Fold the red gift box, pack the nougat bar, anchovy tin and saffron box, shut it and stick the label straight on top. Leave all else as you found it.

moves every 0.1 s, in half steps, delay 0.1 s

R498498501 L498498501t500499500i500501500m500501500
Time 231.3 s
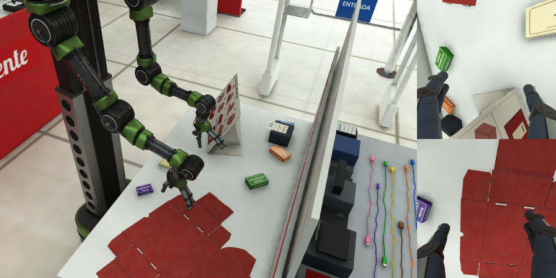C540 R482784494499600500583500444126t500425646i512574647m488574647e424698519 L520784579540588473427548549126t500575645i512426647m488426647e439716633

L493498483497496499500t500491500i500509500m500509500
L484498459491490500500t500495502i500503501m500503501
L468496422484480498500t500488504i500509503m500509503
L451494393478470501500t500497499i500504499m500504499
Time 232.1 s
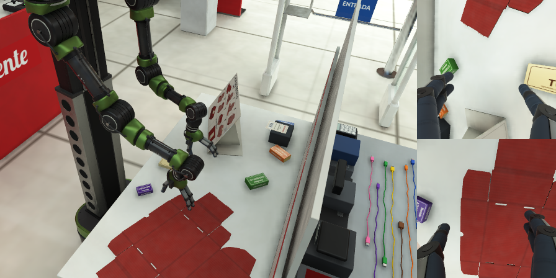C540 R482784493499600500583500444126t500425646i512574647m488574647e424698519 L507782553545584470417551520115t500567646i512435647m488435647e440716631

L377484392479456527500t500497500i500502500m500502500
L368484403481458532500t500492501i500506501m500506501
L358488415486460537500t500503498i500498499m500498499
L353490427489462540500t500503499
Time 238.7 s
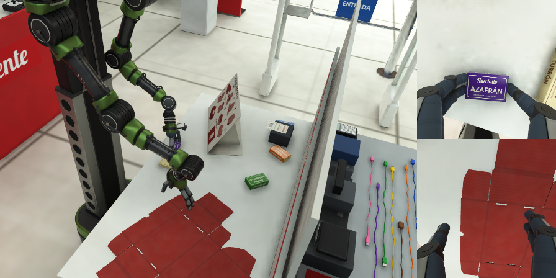C540 R482784494499600500583500444126t500425646i512574647m488574647e425698519 L475807601521598498486501401064t500542645i512460646m488460646e400706653

R567520499488542468500 Lt500501500i500498500m500498500
R583524505493558459500 L498496501t500502500i500497500m500497500
R586524513503572457500 L498472501t500503500i500496500m500496500
R578520518515580459500 L498442501t500508500i500492500m500492500
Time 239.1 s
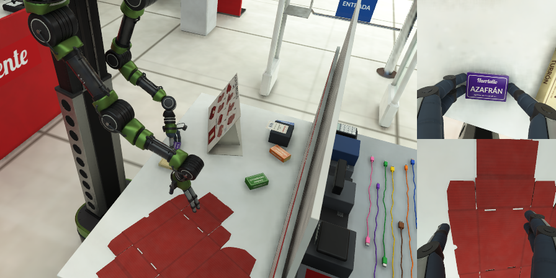C540 R493788493515599493568485428126t500425646i512574647m488574647e424698519 L475807601521598498486501401069t500544645i512458647m488458647e400706653

R563508510527588462500 L498418501t500515500i500485500m500485500
R550494494534592468500 L501406497497500499500t500520500i500478500m500478500
R538468457537596469500 L515394474490496491500t500522501i500475500m500478501
R533444425533596470500 L531384447479492483500t500515500m500486500
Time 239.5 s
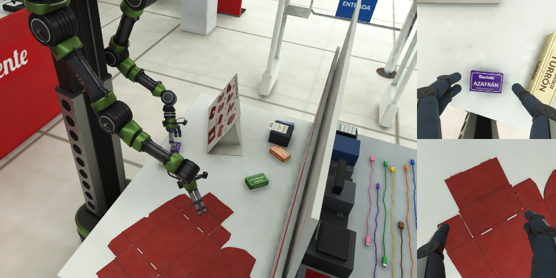C540 R504789494530595494524487404126t500425646i512574647m488574647e420700518 L475794601521598497486500401104t500561646i512440647m488440647e395703656

R529420402523590468500 L558390418471490478500t500510499m500490499
R528406398512582467500 L579406400464490478500
R535390415502574460500 L599426391465492480500
R542384440494566452500 L611440389466494482500
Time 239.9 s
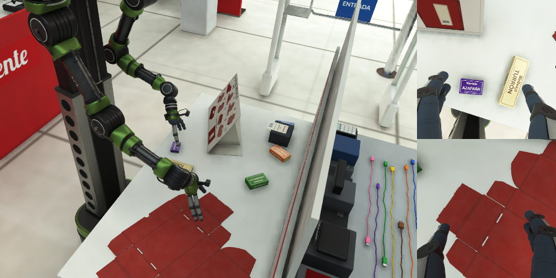C540 R509777480542590488475499403126t500425646i512574647m488574647e412704517 L484778588532593484491486401126t500574645i512426647m488427647e400705658

R544390476492554451500 L620452389470498480500t500501500
R540408502493542455500 L625460391474502481500
R527440512495526469500 L631466395480506478500
R514468511 L635468400484508479500
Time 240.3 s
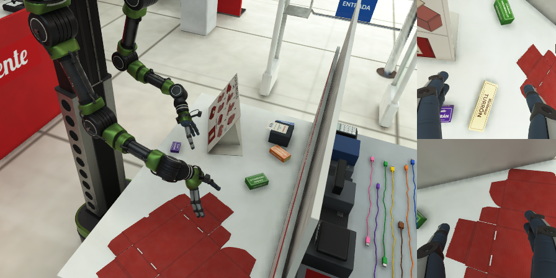C540 R517761475556577471448506415126t500425646i512574647m488574647e404709524 L504770570541586470490472405126t500575645i512426647m488426647e414712650

L639470404489510479500
L644468409492512477500
R500498500499500498500 L646466415496516476500
L648464420498520475500
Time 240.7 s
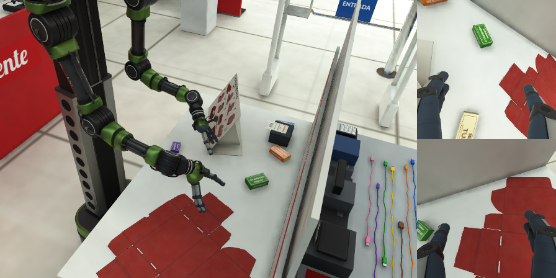C540 R518758475558575468445508417126t500425646i512574647m488574647e403710525 L526766555549579462481468407126t500575645i512426647m488426647e433716637

L651460430502524475500
R497498503 L654458437506528473500
L658456453514536472500
L655460470520546472500
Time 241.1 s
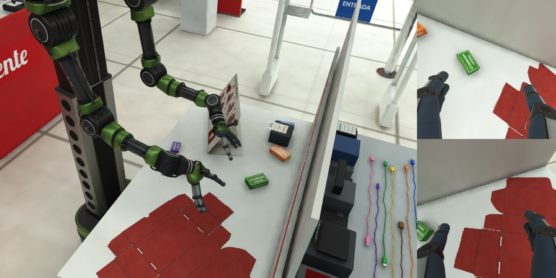C540 R518758475559574468445508417126t500425646i512574647m488574647e403710525 L551760543554572457464473411126t500575645i512426647m488426647e455713624

L622478499525552478500
L578498523528552488500
L535508531522538495500
L511506521513522499500
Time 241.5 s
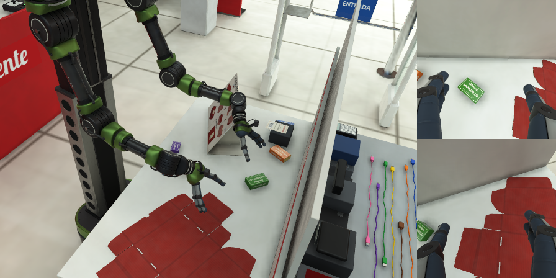C540 R518758475559574468445508417126t500425646i512574647m488574647e403710525 L569758542550572452439489421126t500575645i512426647m488426647e475706618

hold
hold
hold
hold
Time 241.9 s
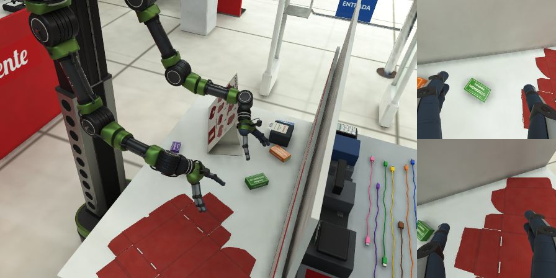C540 R518758476559574468445508417126t500425646i512574647m488574647e403710525 L570758544547574451434492425126t500575645i512426647m488426647e477705618

hold
hold
hold
hold
